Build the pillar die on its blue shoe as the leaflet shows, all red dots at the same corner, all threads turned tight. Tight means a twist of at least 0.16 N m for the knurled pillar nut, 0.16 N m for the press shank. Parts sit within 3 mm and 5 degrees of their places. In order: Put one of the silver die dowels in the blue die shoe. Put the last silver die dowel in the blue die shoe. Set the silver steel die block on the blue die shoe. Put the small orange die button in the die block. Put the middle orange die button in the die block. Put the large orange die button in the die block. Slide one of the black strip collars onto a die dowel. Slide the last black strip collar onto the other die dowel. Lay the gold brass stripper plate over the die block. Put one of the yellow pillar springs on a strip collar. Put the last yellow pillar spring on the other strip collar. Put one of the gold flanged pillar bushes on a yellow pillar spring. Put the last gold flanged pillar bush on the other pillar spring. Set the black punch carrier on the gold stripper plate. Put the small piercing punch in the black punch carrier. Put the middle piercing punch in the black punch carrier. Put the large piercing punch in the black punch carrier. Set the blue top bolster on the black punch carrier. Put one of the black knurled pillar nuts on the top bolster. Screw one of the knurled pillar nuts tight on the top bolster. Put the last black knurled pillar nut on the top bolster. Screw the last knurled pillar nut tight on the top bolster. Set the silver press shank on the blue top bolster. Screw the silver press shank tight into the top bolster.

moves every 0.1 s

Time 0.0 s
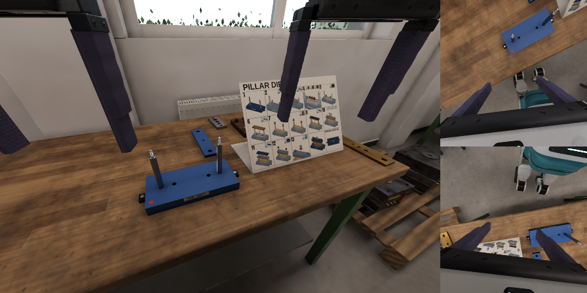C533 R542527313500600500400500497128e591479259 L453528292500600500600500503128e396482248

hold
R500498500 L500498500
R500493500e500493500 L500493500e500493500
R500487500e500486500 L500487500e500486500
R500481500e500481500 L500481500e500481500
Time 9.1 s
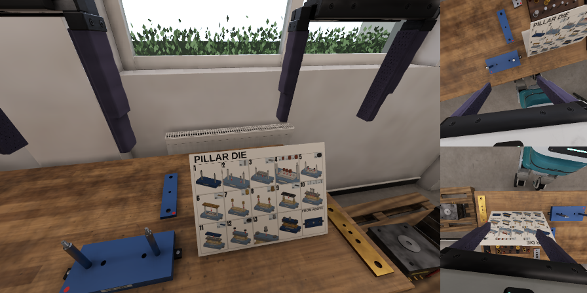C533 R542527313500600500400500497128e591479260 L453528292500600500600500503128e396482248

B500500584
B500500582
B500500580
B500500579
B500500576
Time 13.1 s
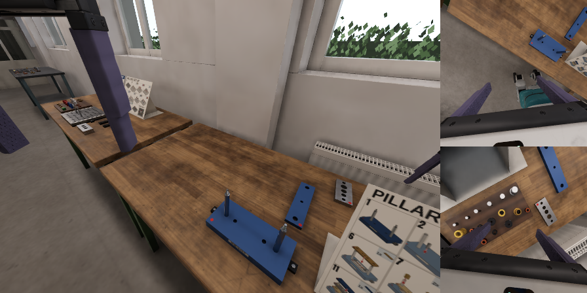C533 R656599322488599509482489598128e634536249 L453528292500600500600500503128e396482248

R571536435491523492500
R556525442493518492500
R540516455494513494500
R524509471496508496500
R511504487498504498500
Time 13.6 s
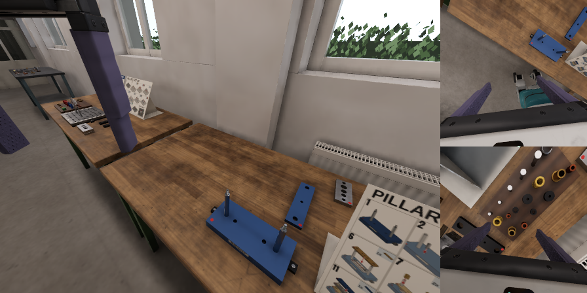C533 R680610297499600500508500600128e637541236 L453528292500600500600500503128e396482248

hold
hold
hold
hold
hold
R499500501
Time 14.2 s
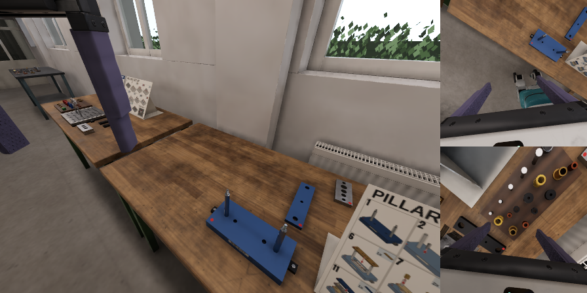C533 R680610297500600500508500600128e637541236 L453528292500600500600500503128e396482248

hold
hold
R499500499500500500477
R492501495
R484502490500500499460
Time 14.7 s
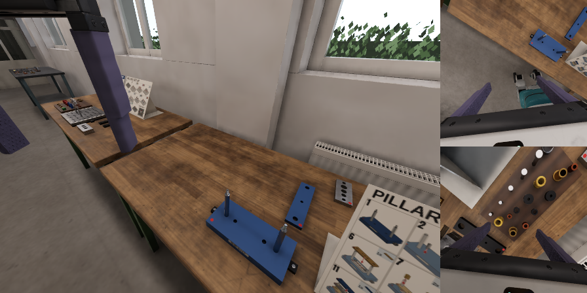C533 R679610297500600500508500600128e637541234 L453528292500600500600500503128e396482248

R475503484500500499460
R467505480500500500460
R468505481500500501460
R473505484500500501460
R483507490500500501466
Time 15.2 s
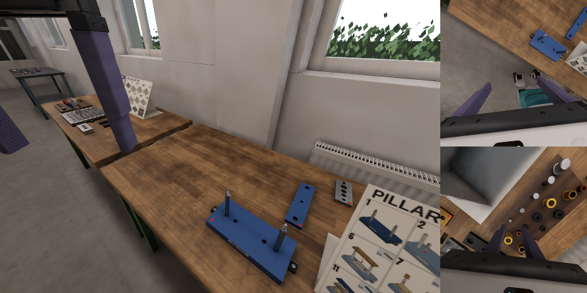C533 R664612288501600500508499600035e637544217 L453528292500600500600500503128e396482249

R492509496
R498509499
R500507500
R500503500
hold
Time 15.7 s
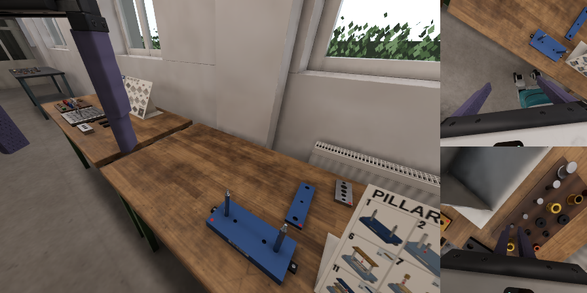C533 R662616286501600500508500600021e637544215 L453528292500600500600500503128e396482248

hold
hold
hold
R501501499
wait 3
R500509498
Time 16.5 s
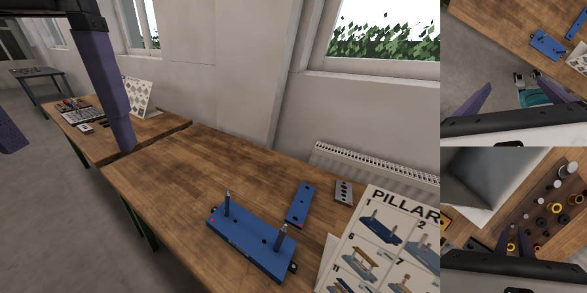C533 R662616286501600500508500600021e637544215 L453528292500600500600500503128e396482248

R500518497499501500500
R500521497
R500518499500500500479
R500510500
hold
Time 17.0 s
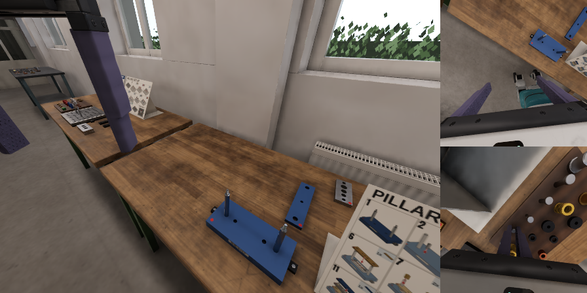C533 R662625285500600500509500600011e637543216 L453528292500600500600500503128e396482248

hold
R500498500
R500491500
R500481500
R500471500
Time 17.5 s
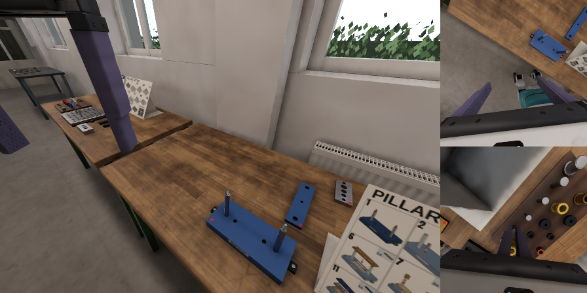C533 R662619285500600500509500600010e637543215 L453528292500600500600500503128e396482248

R499463500
R496457503
R490454507
R482461513
R473472519
